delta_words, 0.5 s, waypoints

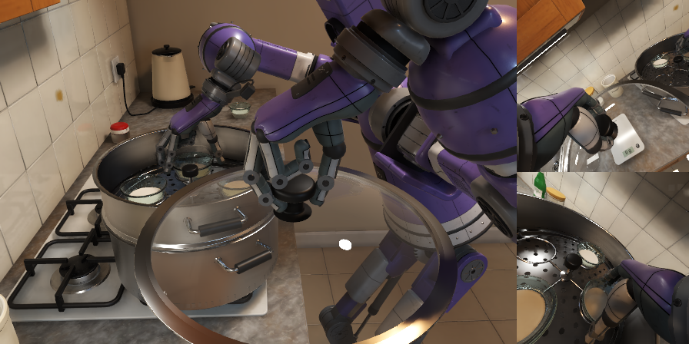R -142 407 828, 0 100 0, -96 0 -27, 96, tips 15 -9 124, 24 102 126, 6 102 125, -10 41 66. L 30 233 399, 0 100 0, 100 0 0, 25, tips 15 -25 124, 24 -67 125, 6 -62 126, -10 -43 56. Base. Camera 621, -1 46 89, 100 3 0

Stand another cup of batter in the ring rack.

R left 1 up 59 away 3 tipaway 0 open 1t501497499i500503499m500503500r500500500 L up 3 away 1 tipaway 0 close 15t501486497i499509498m500505498r500500500 B500500500
